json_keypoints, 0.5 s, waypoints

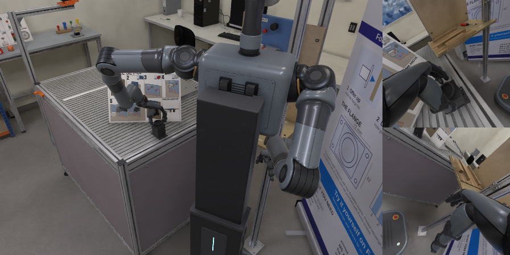R 199 -106 942, -1 -1 -100, 77 64 -1, 96, tips 17 -13 122, 29 106 123, 6 107 125, -18 107 121. L 272 496 986, -10 -18 -98, -91 41 2, 60, tips 17 -10 124, 27 -86 125, 6 -87 125, -13 -40 66. Base. Camera -827 -199 1854, 75 34 -57, 42 -91 0
{"right": {"points": [200.2, -104.3, 1061.9, 154.6, -142.7, 942.7, 243.6, -68.4, 941.1], "thumb": [16.9, -12.7, 121.9], "index": [29.1, 106.0, 123.5], "middle": [5.6, 107.0, 124.6], "ring": [-18.0, 106.8, 121.1]}, "left": {"points": [284.6, 517.2, 1103.7, 236.1, 512.0, 987.0, 308.8, 479.2, 985.5], "thumb": [17.2, -10.2, 123.9], "index": [27.1, -86.1, 124.8], "middle": [5.6, -86.8, 124.6], "ring": [-13.1, -40.4, 65.8]}, "base": [0.0, 0.0, 0.000]}

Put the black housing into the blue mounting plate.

{"right": {"points": [200.3, -104.4, 1061.8, 154.6, -142.8, 942.6, 243.7, -68.5, 941.0]}, "left": {"points": [284.6, 517.4, 1073.6, 233.0, 513.8, 957.0, 311.9, 478.3, 955.3], "thumb": [17.2, -5.0, 123.9], "index": [27.3, -88.3, 124.8], "middle": [5.6, -87.9, 125.2], "ring": [-13.1, -40.4, 67.2]}, "base": [0.1, 0.0, -0.001]}
